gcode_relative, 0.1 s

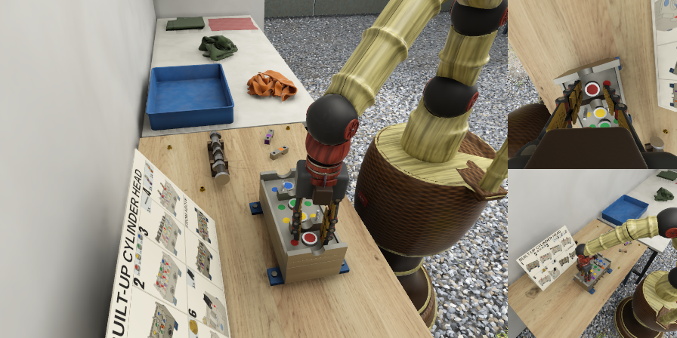R 511 287 119, 0 0 -100, 97 -25 0, 46. Base. Camera 722 709 659, -15 -76 -63, -98 18 1

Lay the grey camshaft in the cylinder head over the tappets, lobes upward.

G91 G1 X0.0 Y-0.6 Z18.9
